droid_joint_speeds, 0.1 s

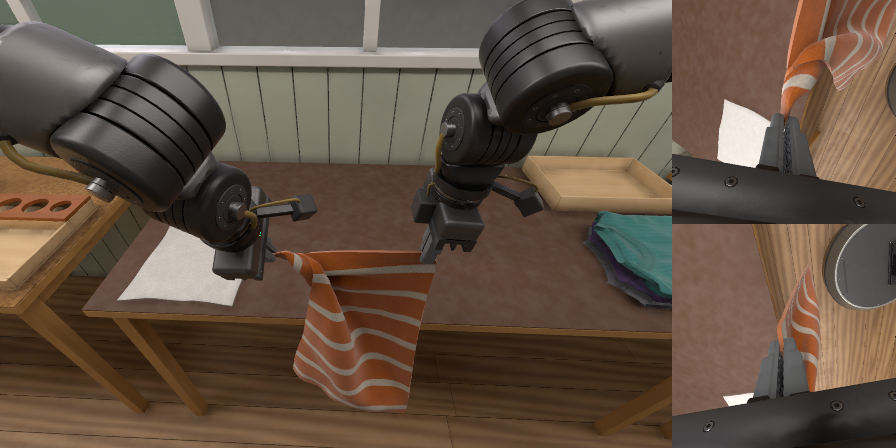R joints 128 26 -112 121 -64 21 99, 459 -157 288, 8 8 -99, -99 7 -8, 3. L joints 128 15 -109 132 -65 -7 -69, 472 89 286, 47 -12 -87, -87 6 -48, 4. Torso joints 733. Base. Head -2 41. Camera 134 -3 637, 75 -3 -66, -4 -100 0

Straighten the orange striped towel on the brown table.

[-0.37, -0.02, -0.18, -0.22, 0.13, -0.17, -0.23, 0.99, -0.40, -0.12, -0.20, -0.07, -0.02, -0.53, -0.02, 0.97, 0.001, 0.000, 0.000, 0.00, 0.00, 0.00]
